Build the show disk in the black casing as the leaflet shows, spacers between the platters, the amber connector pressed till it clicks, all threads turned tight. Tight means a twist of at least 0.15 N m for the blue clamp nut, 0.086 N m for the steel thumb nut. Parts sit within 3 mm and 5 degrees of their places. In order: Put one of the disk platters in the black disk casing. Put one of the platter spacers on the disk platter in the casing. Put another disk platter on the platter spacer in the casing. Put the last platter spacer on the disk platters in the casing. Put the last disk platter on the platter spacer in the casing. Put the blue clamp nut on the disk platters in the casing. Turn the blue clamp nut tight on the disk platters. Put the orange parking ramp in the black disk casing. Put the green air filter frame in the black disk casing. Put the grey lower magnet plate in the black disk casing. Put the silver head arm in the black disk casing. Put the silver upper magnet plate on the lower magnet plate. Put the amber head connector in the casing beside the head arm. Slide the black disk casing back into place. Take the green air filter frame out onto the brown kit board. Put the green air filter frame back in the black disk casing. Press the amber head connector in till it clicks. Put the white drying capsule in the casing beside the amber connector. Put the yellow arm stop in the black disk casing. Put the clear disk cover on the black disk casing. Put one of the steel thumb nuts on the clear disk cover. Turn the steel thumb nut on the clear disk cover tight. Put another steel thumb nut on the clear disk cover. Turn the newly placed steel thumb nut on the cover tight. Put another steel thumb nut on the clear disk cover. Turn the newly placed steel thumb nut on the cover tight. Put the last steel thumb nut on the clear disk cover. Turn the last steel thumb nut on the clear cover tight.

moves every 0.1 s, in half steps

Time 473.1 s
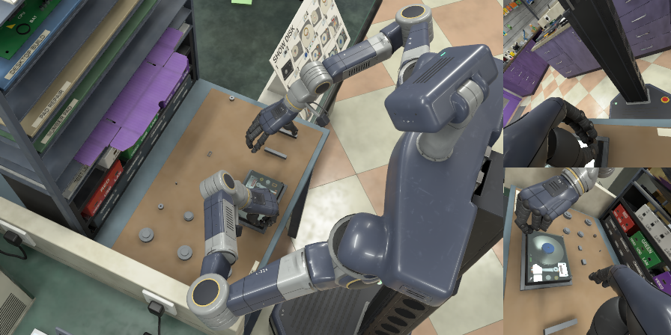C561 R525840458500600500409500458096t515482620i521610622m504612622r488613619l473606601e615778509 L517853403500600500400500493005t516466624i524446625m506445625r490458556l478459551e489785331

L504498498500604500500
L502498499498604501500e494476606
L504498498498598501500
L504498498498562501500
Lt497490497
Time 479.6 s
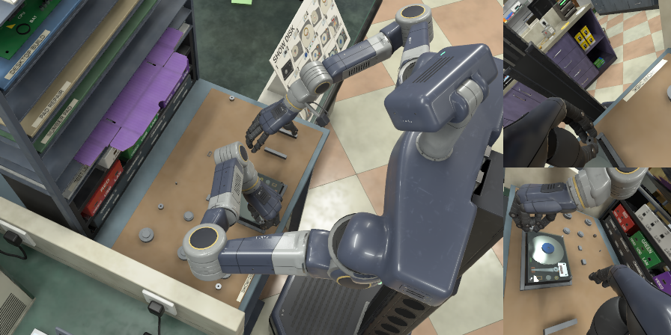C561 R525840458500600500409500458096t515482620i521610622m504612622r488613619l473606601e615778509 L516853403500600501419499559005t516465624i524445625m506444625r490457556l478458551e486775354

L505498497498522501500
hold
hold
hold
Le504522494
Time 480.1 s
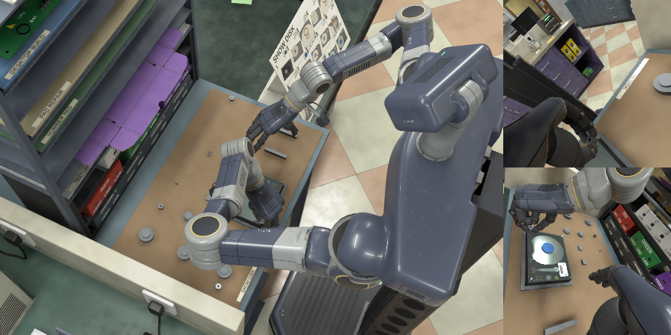C561 R525840458500600500409500458096t515482620i521610622m504612622r488613619l473606601e615778509 L517853403500600501431500572005t515464623i524444625m506444625r490457556l478458551e486774357

Le509546485
Le514558483
Le517558485
hold
hold
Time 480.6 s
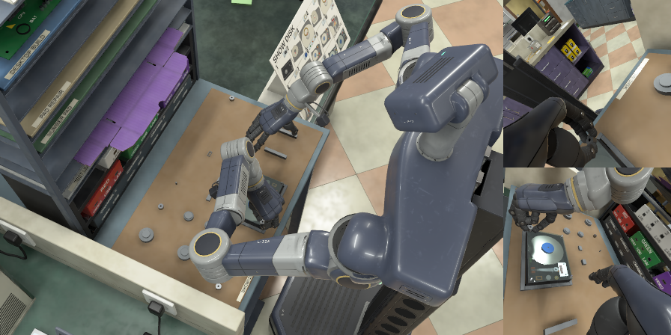C561 R525840458500600500409500458096t515482620i521610622m504612622r488613619l473606601e615778509 L517853403500600501431500572005t515464623i524444625m506443625r490457556l478458551e489785353

L504500498
hold
hold
L503500497498496501500t499495498i499504499m500503498
L503500497498492501500t500499500i500501500m500501500
L504500498500480500500t500501500i500499500m500499500
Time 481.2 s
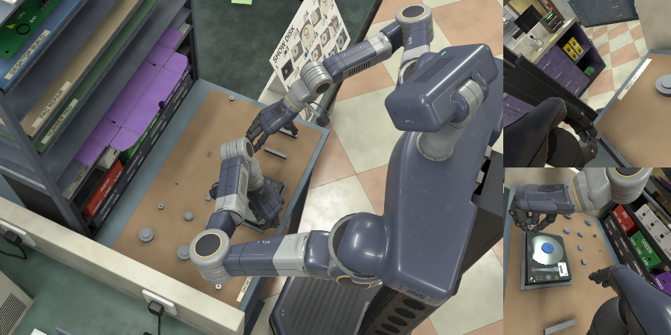C561 R525840458500600500409500458096t515482620i521610622m504612622r488613619l473606601e615778509 L517853403500600500429500570006t515464623i524443625m506443625r490457556l478458551e489785352

L503500497500464500500t500502500i500498500m500498500
L502500495500436500500t500504500i500497500m500496500
L502500495498410501500t500506500i500494499m500493500r500501501l500501501
L502500495498398501500i500493500r500501502l500500503e520532405
L502502495500398500500t500503501i499495500r500502506l501502505
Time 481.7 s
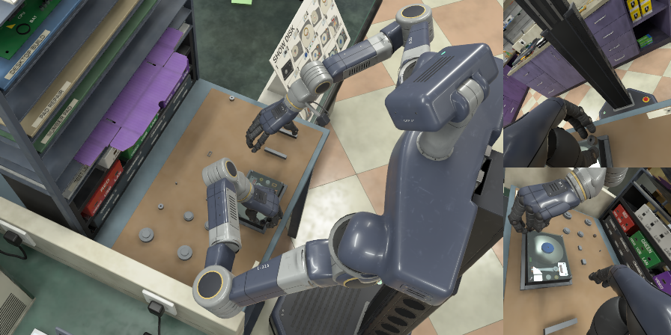C561 R525840459500600500409500458096t515482620i521610622m504612622r488613619l473606601e615778509 L517853403500600499400500502020t515471623i525435625m506436626r490458557l478459553e492792335

L503500497500400500500i499498500r500501504l500501503e539532398
L503500497500400500500r501502504l501502504
L503500497500404500500r500502503e554528411
L502498499501410502500r500501503l501501503
L502498499501418502500r500500502
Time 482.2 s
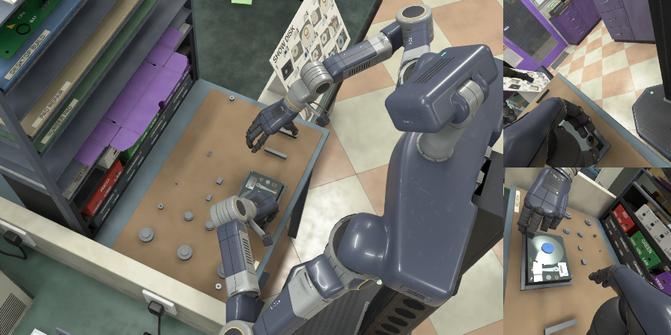C561 R525840458500600500409500458096t515482620i521610622m504612622r488613619l473606601e615778509 L517853403500600500437500422022t515471624i524434625m506435626r490461564l479461558e505800310

L502500499500422500500l500500502
L504500498500426500500r500499502
L504500498500432500500
L502500499500434500500
L502500499500436500500
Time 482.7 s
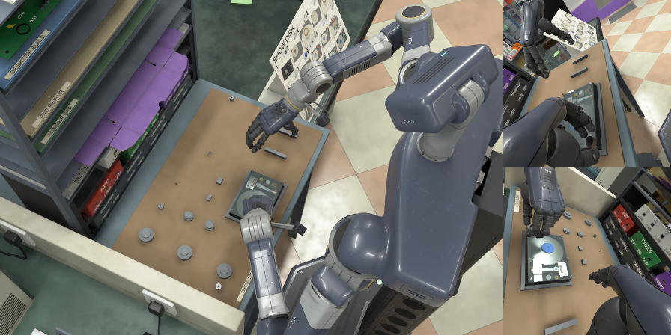C561 R525840458500600500409500458096t515482620i521610622m504612622r488613619l473606601e615778509 L517853403501600500499500400022t515471624i524434625m506435626r490460566l479461560e522809300

L502498499500438500500
L501498497498440501500t500495500i500503501m500505500
L501500497498438501500i500504501
L500500500499440503500t500495500i500505500m500506500
L500498500499454503500t500495500i500507500m500506500
